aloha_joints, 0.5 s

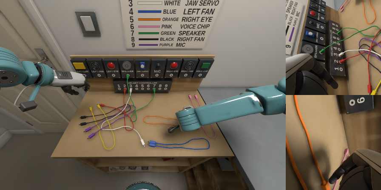R joints 101 36 -123 124 37 -102 90, 452 -267 18, -6 -59 -81, 100 -10 0, 12, tips 15 28 124, 15 66 125, 6 44 74. L joints 64 67 -37 130 69 -74 -9, 490 267 196, 35 24 -91, -57 82 0, 11, tips 16 -29 124, 15 -66 126, 6 -43 74. Torso joints 238. Base. Head 0 46. Camera 177 0 493, 70 0 -72, 0 -100 0
[1.110, 1.174, -0.651, 2.264, 1.208, -1.288, -0.149, 0.11, 0.016, -0.029, 0.124, 0.015, -0.066, 0.126, 0.006, -0.043, 0.074, 1.756, 0.637, -2.147, 2.172, 0.649, -1.775, 1.579, 0.12, 0.015, 0.028, 0.124, 0.015, 0.066, 0.125, 0.006, 0.044, 0.074, 0.238, 0.000, 0.000, 0.000, 0.000, 0.801]

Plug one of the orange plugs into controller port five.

[1.110, 1.174, -0.651, 2.264, 1.208, -1.288, -0.150, 0.11, 0.016, -0.028, 0.124, 0.015, -0.066, 0.126, 0.006, -0.043, 0.074, 1.744, 0.634, -2.152, 2.164, 0.636, -1.769, 1.583, 0.06, 0.015, 0.032, 0.124, 0.015, 0.062, 0.125, 0.006, 0.043, 0.074, 0.238, 0.000, 0.000, 0.000, 0.002, 0.801]
